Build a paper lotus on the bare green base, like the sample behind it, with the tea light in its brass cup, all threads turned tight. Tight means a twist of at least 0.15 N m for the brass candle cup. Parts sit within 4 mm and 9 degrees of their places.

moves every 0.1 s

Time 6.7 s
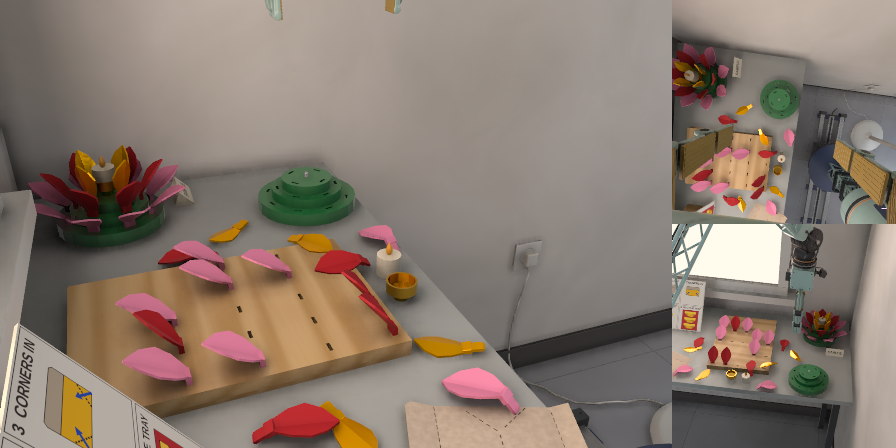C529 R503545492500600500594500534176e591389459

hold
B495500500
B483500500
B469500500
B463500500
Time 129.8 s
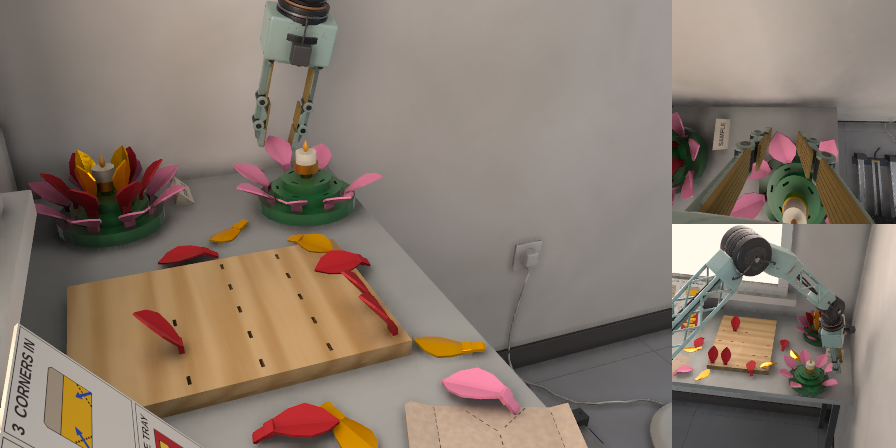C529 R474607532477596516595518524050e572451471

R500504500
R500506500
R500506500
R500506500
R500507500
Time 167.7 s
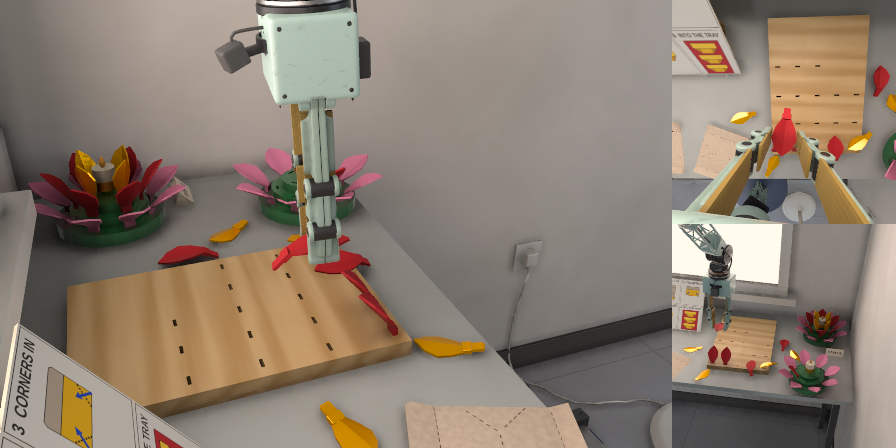C529 R499588401507600501479501598047e583425403

R504501556504500488500
R503502555504500489500
R503502556504500489500
R504502555504500488500
R504501556505500488500
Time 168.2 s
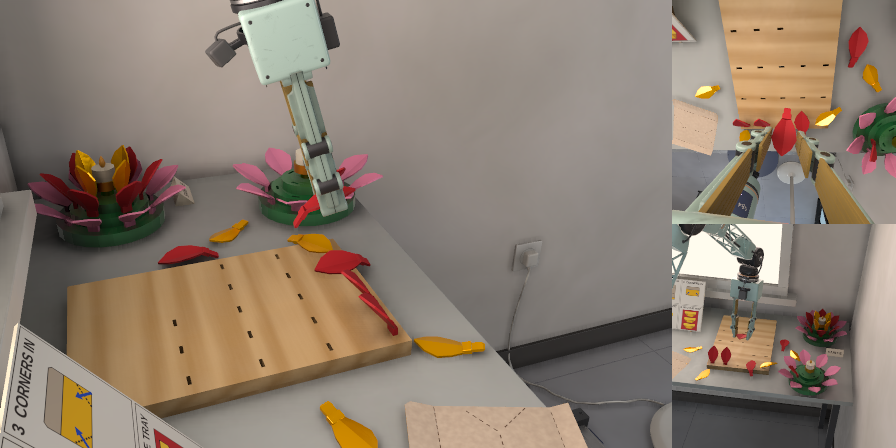C529 R500588431527596505480501598047e572434417

R503502556505499489500
R503502555504499489500
R504501556504500488500
R504502556505500488500
R504502555505499489500
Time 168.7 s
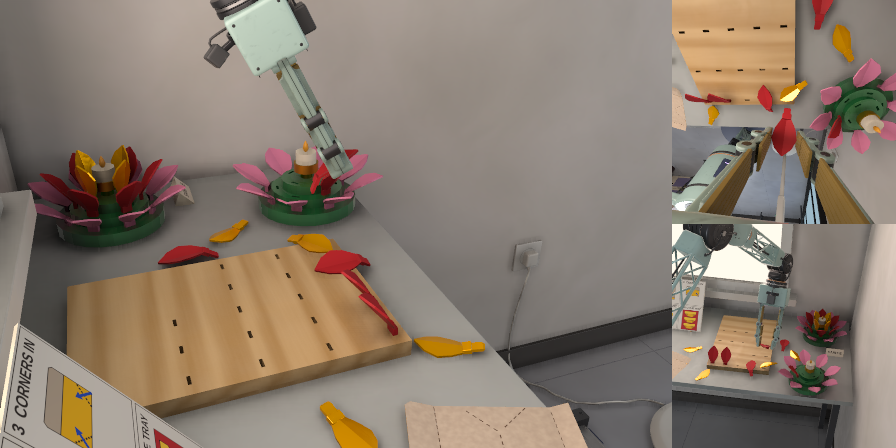C529 R502588461546589509480500598047e561447431

R503502555504499489500
R503501556504499488500
R504502556504499488500
R504502555504499488500
R504502555505499488500
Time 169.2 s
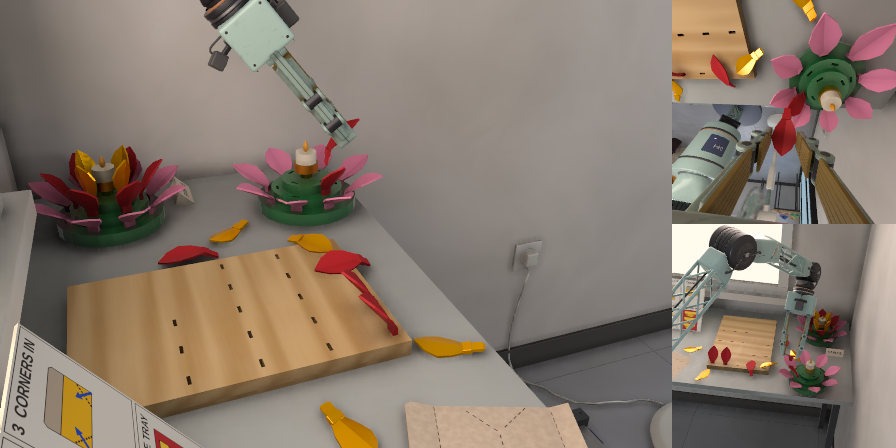C529 R503588491562577512480501598047e550464447

R503507554505498488500
R504513550504498489500
R503527535503499492500
R502537518503499495500
R501533507
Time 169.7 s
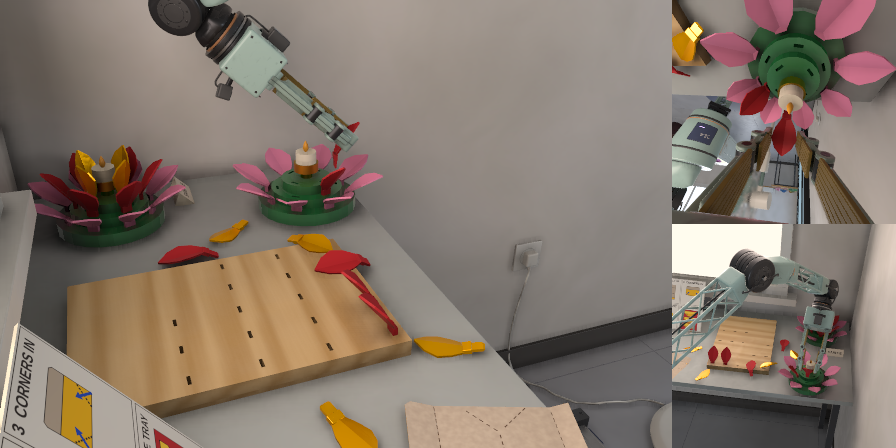C529 R504600510572567515480501598047e541485460

R500523502502498499500
R500510500
R499504500
hold
hold
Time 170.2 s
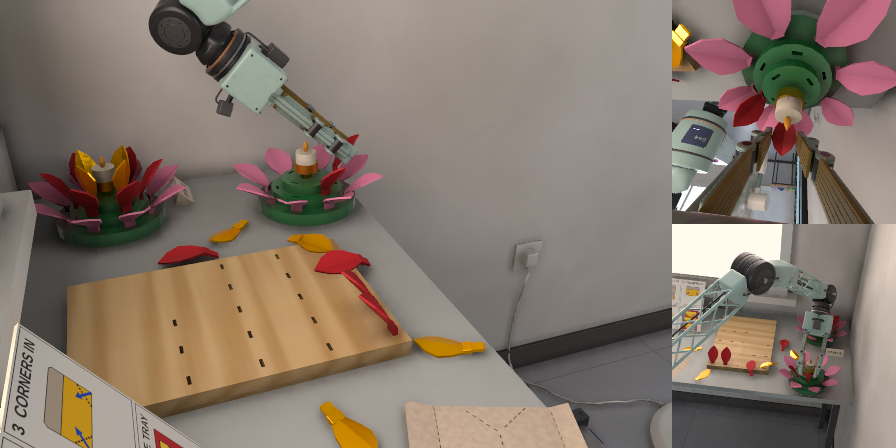C529 R504604510572567517478499598047e539488460

hold
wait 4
R500500499
hold
hold
hold
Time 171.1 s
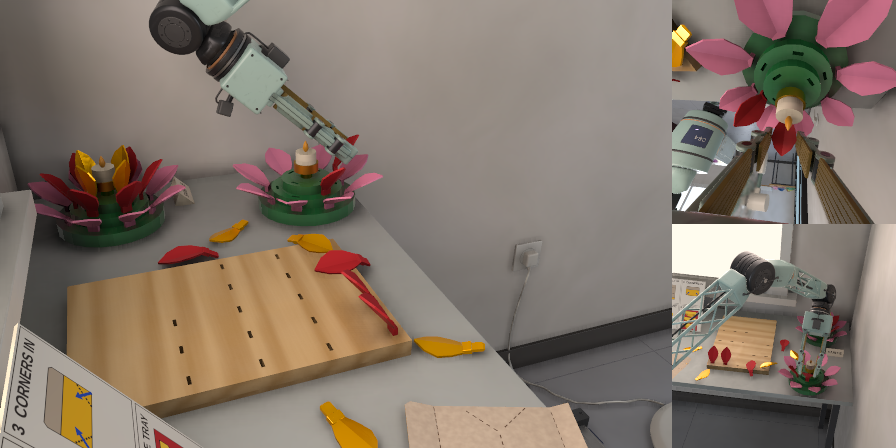C529 R504604510572567517478499598047e539488460

R501502500
R501504499
R500506499
R499506499
R500507500
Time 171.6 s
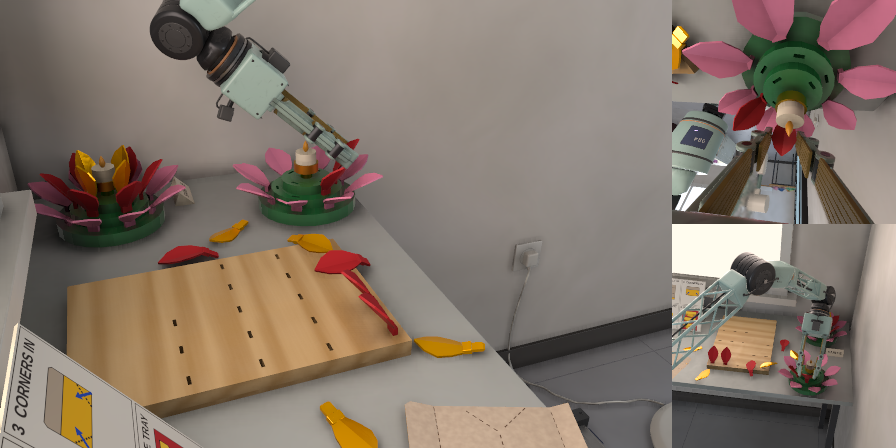C529 R504606509572567517478499598047e538489460

R500507500
R500507501
R500506500
R500503500
R500501500
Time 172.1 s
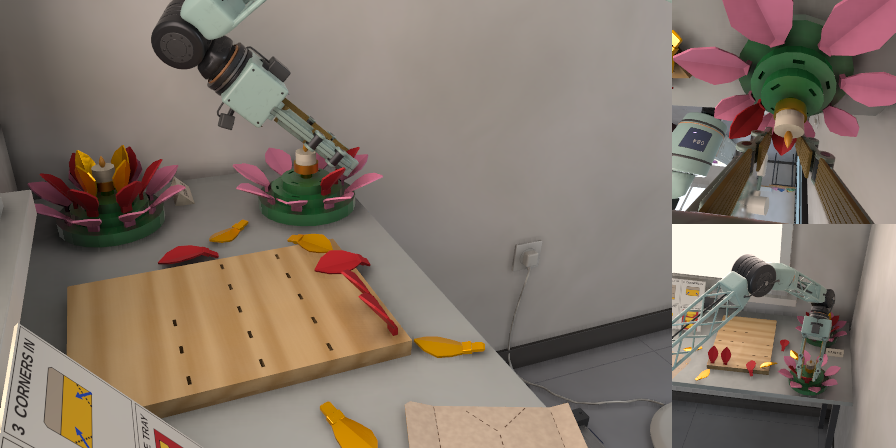C529 R504609509572567517478499598047e537491460

hold
hold
hold
R500500500500500500507
hold
hold
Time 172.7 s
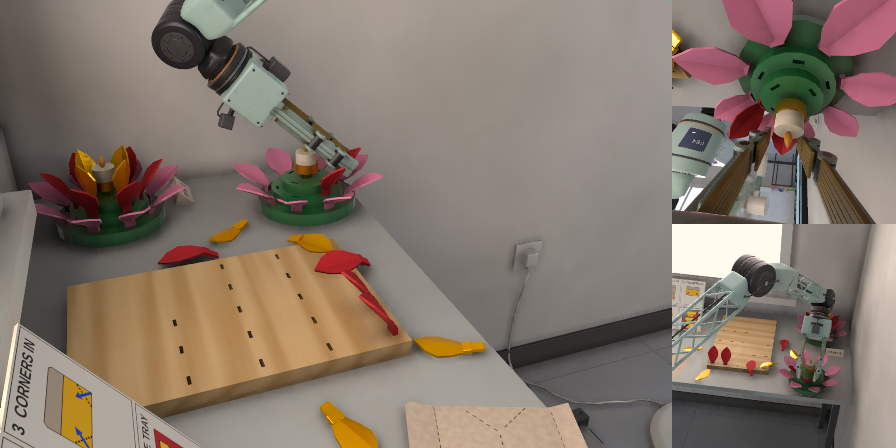C529 R504609510572567517478499598054e537491460

hold
hold
hold
R495495499
R489489497
R481480495
